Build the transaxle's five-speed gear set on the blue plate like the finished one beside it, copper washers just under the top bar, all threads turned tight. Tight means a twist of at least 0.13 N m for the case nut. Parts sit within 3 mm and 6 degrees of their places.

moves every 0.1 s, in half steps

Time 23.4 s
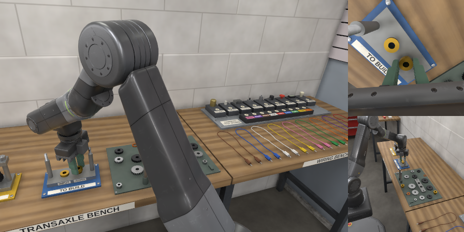C526 R430633401502600508520492598027e483519345

R503500500493500502500
R503504503486500503500
R504506501489500503500
R503506500494500503500
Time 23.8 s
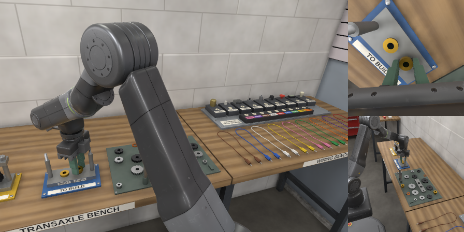C526 R430634402500600501520499598027e483520347

R501506499
R501504499
hold
hold
R503498500500500500511
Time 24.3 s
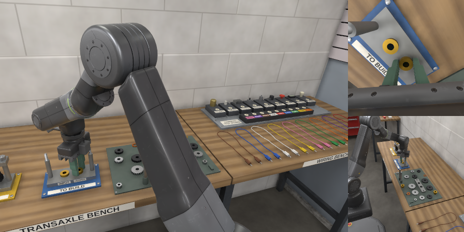C526 R430635401500600500520500598027e482521348

hold
hold
hold
hold
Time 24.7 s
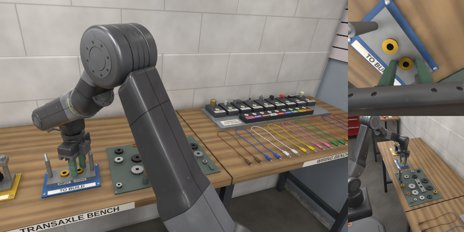C526 R430635402500600500520500598038e482521348

hold
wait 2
R504476498
R504448498500498500500
R507420498500496500500
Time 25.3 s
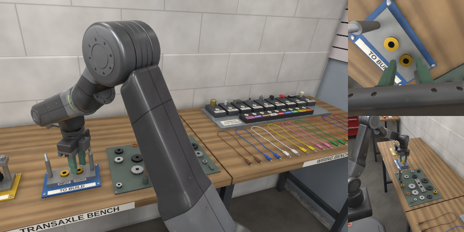C526 R431630402500600500519500598038e484519346

R511402499500494500500
R520394499500494500500
R530396497500494500500
R542400498500492500500
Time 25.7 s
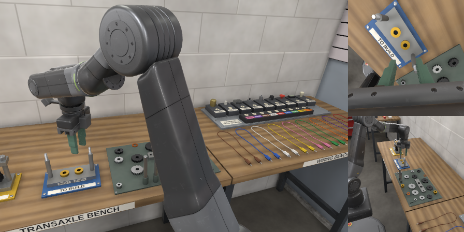C526 R434608401500600500515500599038e494512341

R557408497500492500486
R573422497500490500500
R588440496500490500500
R600464497499490499500
